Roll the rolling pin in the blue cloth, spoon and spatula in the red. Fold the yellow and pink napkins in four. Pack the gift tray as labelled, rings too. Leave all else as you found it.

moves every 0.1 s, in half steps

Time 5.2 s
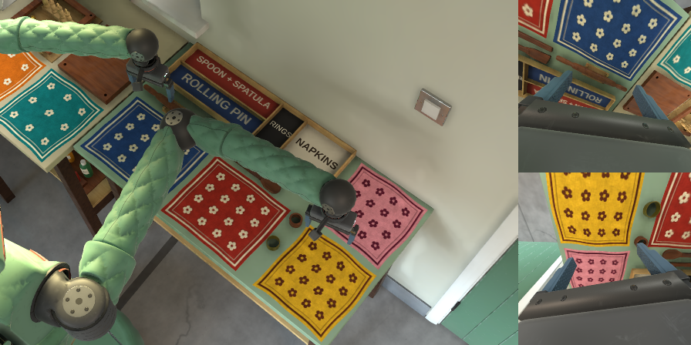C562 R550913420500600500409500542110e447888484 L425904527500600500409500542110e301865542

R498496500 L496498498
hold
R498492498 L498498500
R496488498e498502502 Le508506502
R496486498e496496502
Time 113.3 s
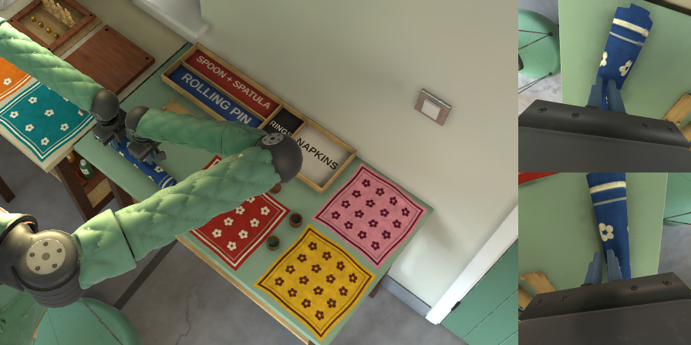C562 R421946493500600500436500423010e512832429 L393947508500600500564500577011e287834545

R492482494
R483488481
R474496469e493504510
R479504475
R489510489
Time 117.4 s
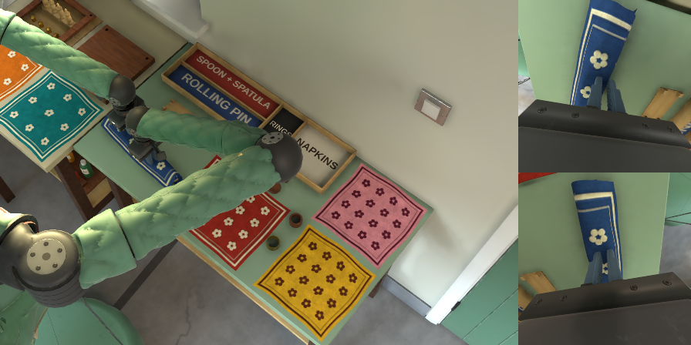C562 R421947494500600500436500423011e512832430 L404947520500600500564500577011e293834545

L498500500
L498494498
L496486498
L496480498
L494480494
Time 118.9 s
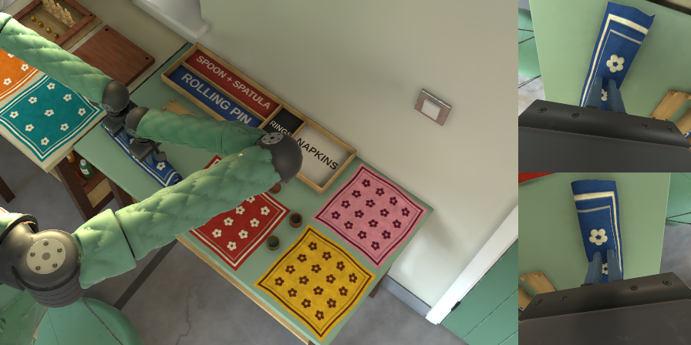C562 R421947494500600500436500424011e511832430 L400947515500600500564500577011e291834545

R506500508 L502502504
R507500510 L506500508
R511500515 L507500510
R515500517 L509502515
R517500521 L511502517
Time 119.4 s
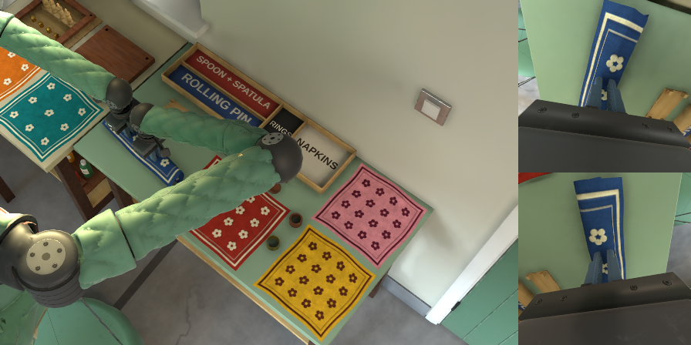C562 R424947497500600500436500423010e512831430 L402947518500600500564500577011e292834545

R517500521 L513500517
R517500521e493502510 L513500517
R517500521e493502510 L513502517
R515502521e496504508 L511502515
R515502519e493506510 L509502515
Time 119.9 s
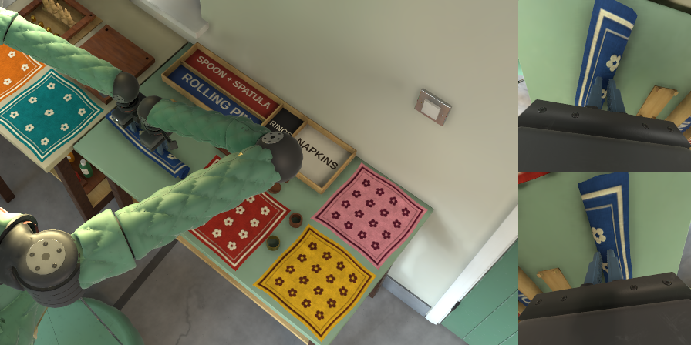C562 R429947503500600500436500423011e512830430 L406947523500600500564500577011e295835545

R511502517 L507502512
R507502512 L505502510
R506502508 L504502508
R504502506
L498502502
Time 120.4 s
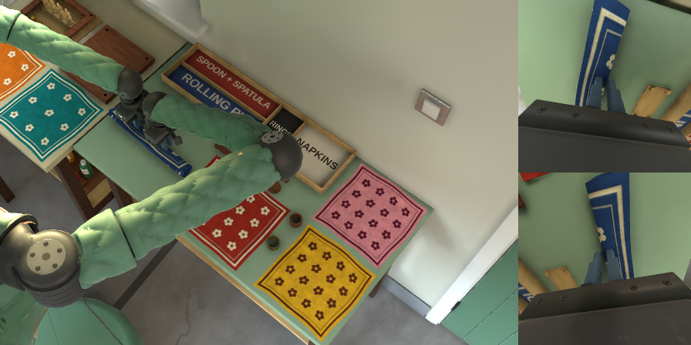C562 R432947506500600500436500423011e511830430 L409947526500600500564500577011e297835544

hold
hold
hold
R498492498
R496482496
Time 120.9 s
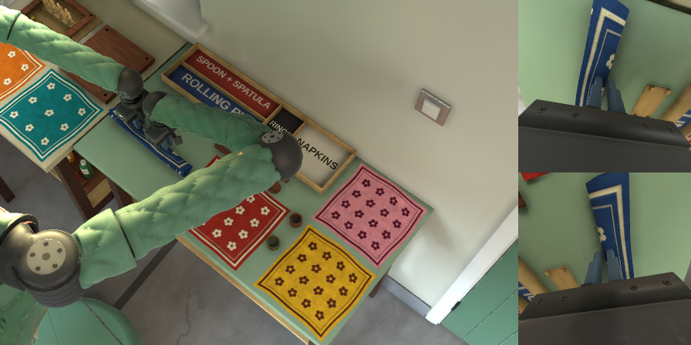C562 R432946507500600500436500423010e511830430 L409947526500600500564500577011e297835544

R496476496
R492476494
R481484479
R472494468e493502510
R477506475
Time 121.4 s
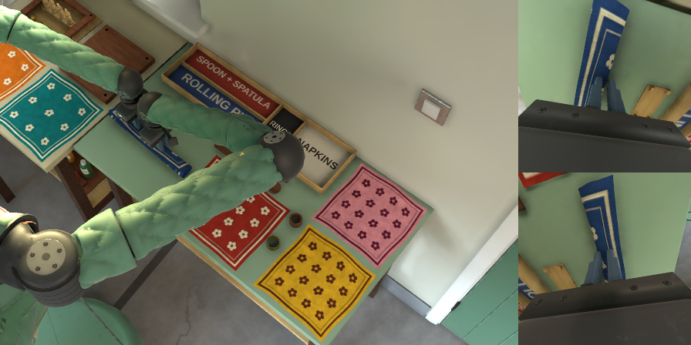C562 R428943502500600500436500423010e512828429 L409947526500600500564500577011e296835544

R487514487
R494520496
R498518498
R498510498
hold
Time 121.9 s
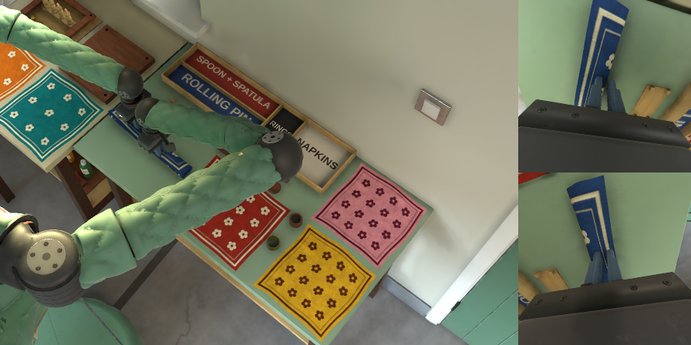C562 R427946501500600500436500423010e512830430 L409947526500600500564500577011e297835544

L496494498
L496484498e504494500
L496478498e506490500
L492478494
L481484479
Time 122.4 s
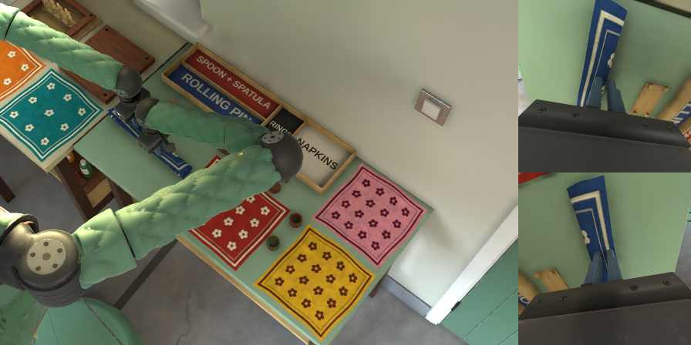C562 R427947501500600500436500423010e512830430 L408943525500600500564500577011e296832545

L472492468
L477506477
L489516487
L496520496
L498518498
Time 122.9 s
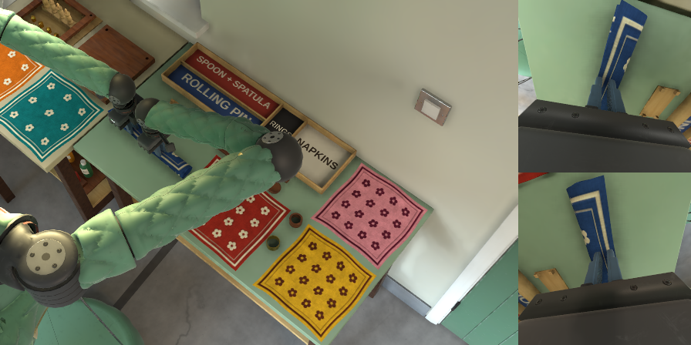C562 R427947501500600500436500423010e512830430 L404946520500600500564500577011e293834545

L498510498
hold
R500504500 L500504500
R502504504 L502504502
R506502508 L506504506
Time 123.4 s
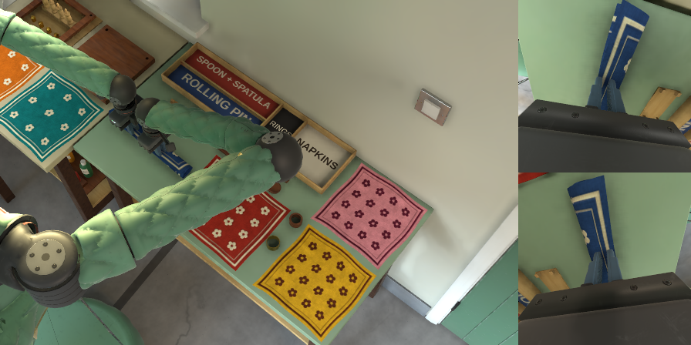C562 R427946501500600500436500424010e512830430 L404947521500600500564500577011e294835545

R507504510 L507504510e514504499
R511504515 L511504513
R513502517 L513502517
R515502517 L513502519
R515502519 L515502519
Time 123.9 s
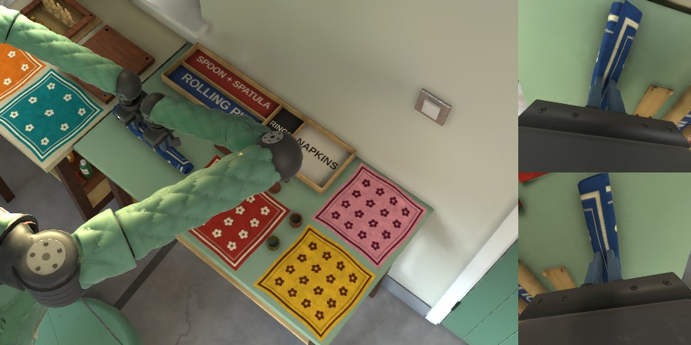C562 R431947506500600500436500423010e512830430 L408947525500600500564500577011e297834545

R517502521 L515500521
R515502519 L515502519
R517502519e491504514 L515502521
R515502517 L513502519
R513502517 L511502517
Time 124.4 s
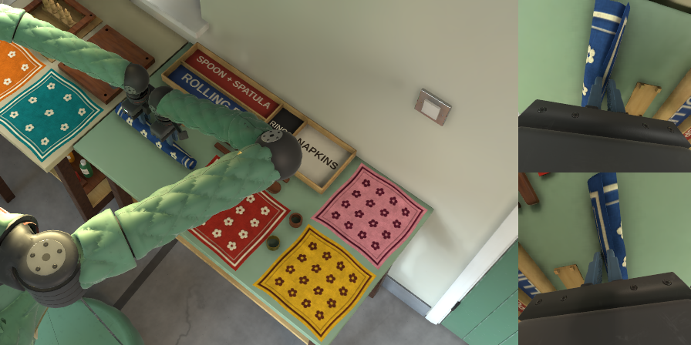C562 R436947511500600500436500423010e511830431 L413947531500600500564500577011e300836544

R509500513 L507500512
R506500508 L505500510
R502498504 L502500506e516508497
Le510502499
hold
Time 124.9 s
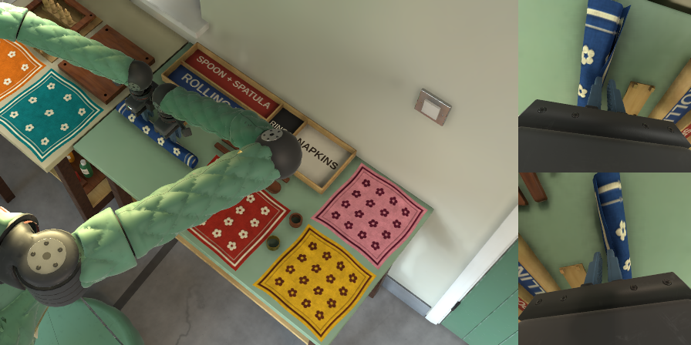C562 R438947514500600500436500423010e511830431 L415947533500600500564500577011e301835544

hold
hold
L498500500
R498496500
R498488498
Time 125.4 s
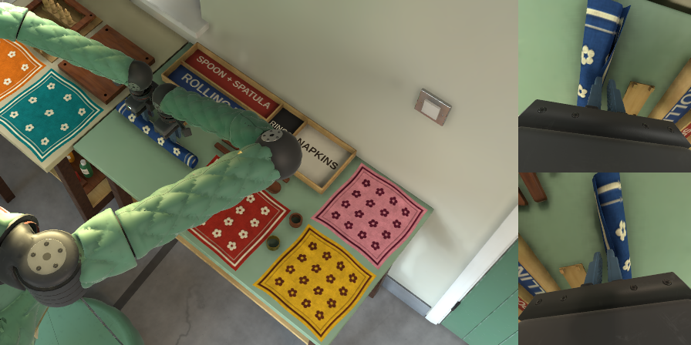C562 R438947514500600500436500423010e511830431 L415947533500600500564500577011e302835544

R496478498
R496472496
R492474492
R477482477e498498504
R464496462e493502510
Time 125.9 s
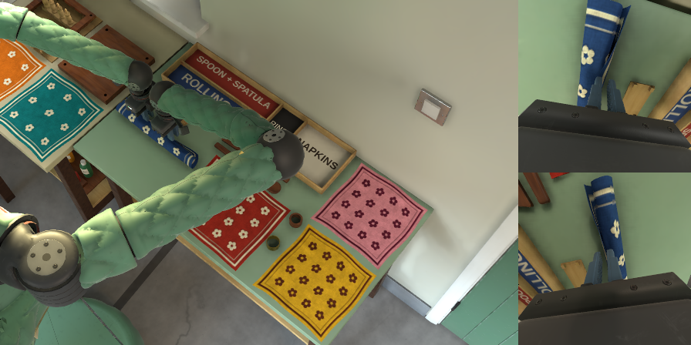C562 R436942511500600500436500423010e512827429 L415947533500600500564500577011e302835544

R472508468
R485518483
R494524494
R498520498
R498512498
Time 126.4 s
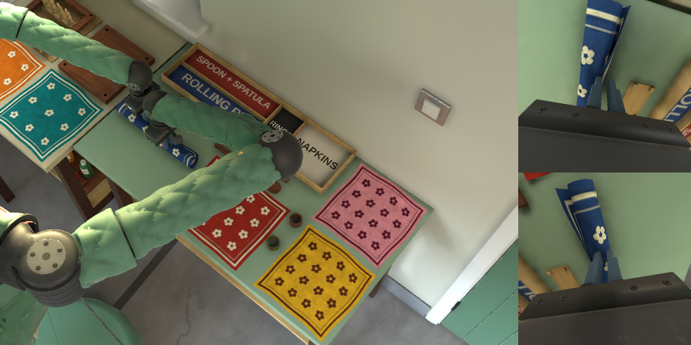C562 R432947507500600500436500423010e511830430 L415947533500600500564500577011e302835544

L496496498
L496488498
L496480498
L496474496
R498502498 L492474492
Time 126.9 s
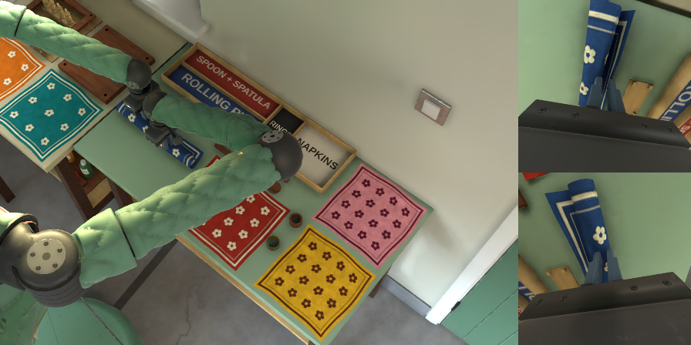C562 R432947507500600500436500424011e511830430 L414944533500600500564500577011e301833544

L477484475
L464494460
L472506470
L487516485
L496524496
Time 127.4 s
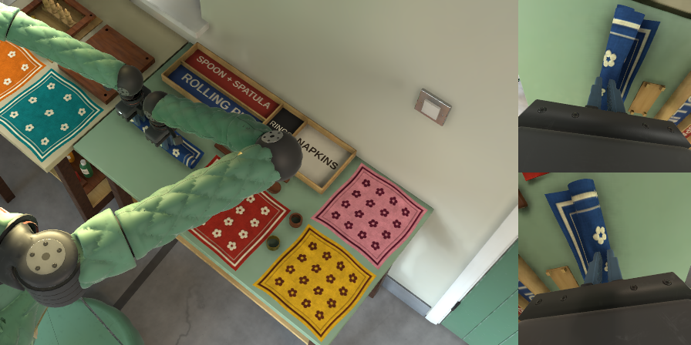C562 R432947507500600500436500424010e511830430 L409944527500600500564500577011e297833545

L498522498e516520497
L498512498
hold
R498502500 L498502500
R502502502 L500502502
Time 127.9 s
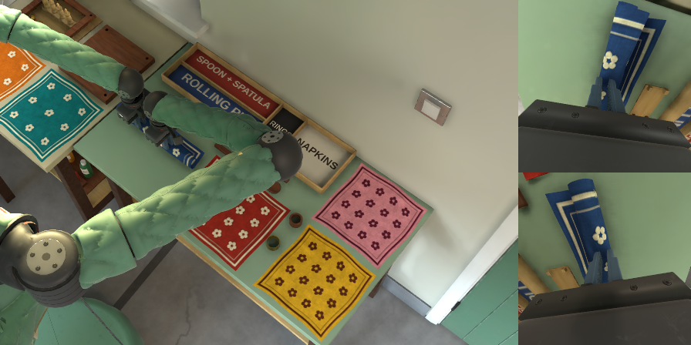C562 R432947507500600500436500424011e511830430 L409947527500600500564500577011e297834544

R506502506 L506502506
R509502511 L509502511
R511502515 L511502515
R513502517 L513502517
R517502519 L515502521
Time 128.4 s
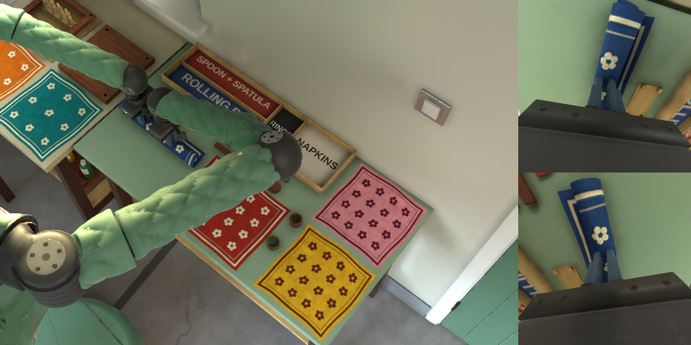C562 R435947511500600500436500423010e511830430 L412947530500600500564500577011e300835544

R517502521e491504514 L515502523
R517502521 L517502523
R517502521 L517502523
R517504521 L515504521
R515504519 L513504519e526512495
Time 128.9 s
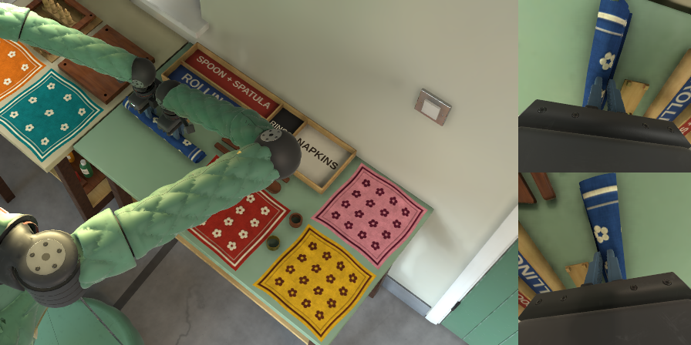C562 R440947517500600500436500423010e511830431 L418947536500600500564500577011e303836544

R511502515 L511502517e524510495
R509502513 L507502514e516510497
R506502508 L504502508
R502500506 L502502506
R500500502
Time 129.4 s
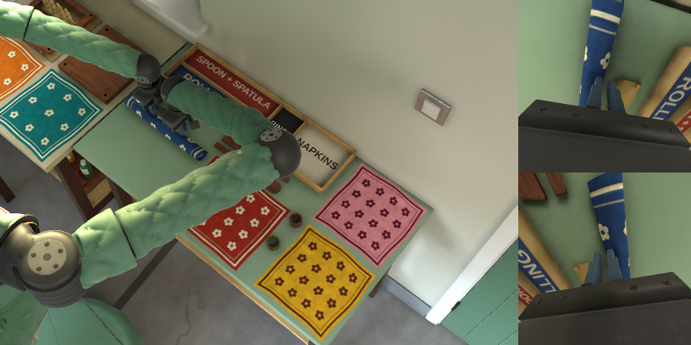C562 R443947520500600500436500424010e510831432 L420947540500600500564500577011e306836543

hold
hold
hold
hold
hold
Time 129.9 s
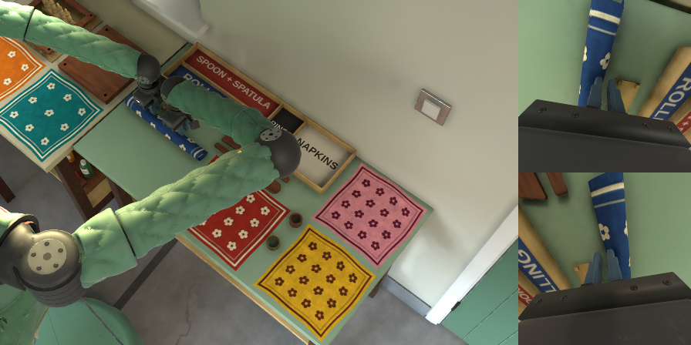C562 R443947520500600500436500423010e510831432 L420947540500600500564500577011e306836543

R498496500 L498496500
R498494500 L498494500
R498492500 L498492500
R498490498 L498490500
R498486500e493500510 L500486500
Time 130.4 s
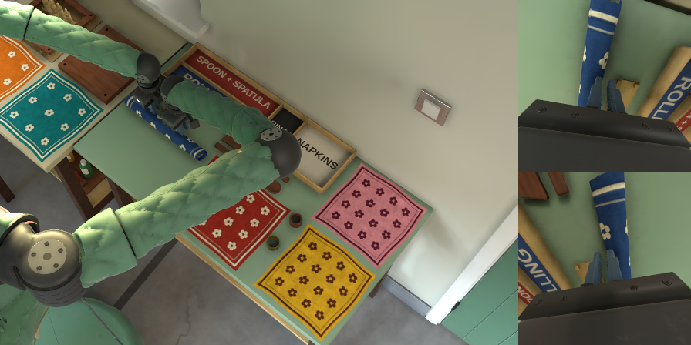C562 R443946520500600500436500423010e511830432 L420946540500600500564500577011e306835543

R498484500500500500503e491496514 L500484498500500500503
R500478500 L498480498
R500472498500500500504 L498478498500500500506
R502464496 L500470498
R504462494500500500503 L500464496500500500503
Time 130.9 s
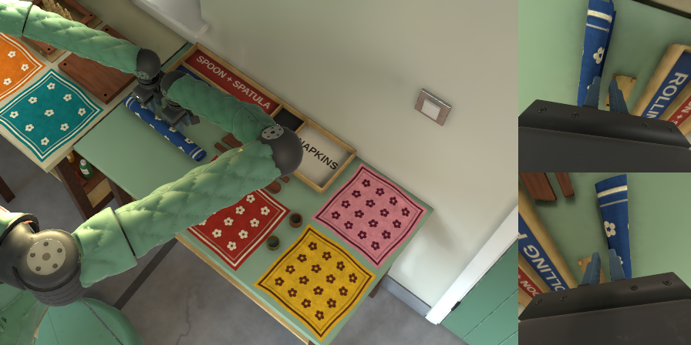C562 R444940520500600500436500423016e512826430 L421941540500600500564500577017e305833544

R506466494 L500464496
R510474495 L502468494
R515486491 L504474492
R519496485500500498503 L509478490
R529500480e509504486 L515480487e528500496
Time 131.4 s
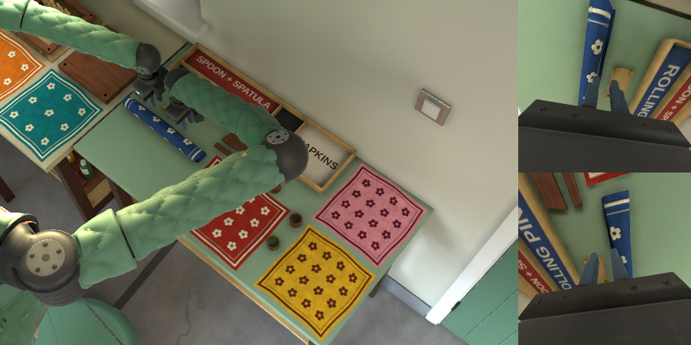C562 R448935518500600500436500423022e514824426 L423933538500600500564500577020e305829544

R541500474e515502477 L523480481500500500503e534500494
R550498467e516502465 L529478478e534502494
R554498463500500500503e520506459 L531478476502500500504e540504492
R558500461e522508455 L534480472e545504490
R562500457e521506451 L538482470500500498500e543506490
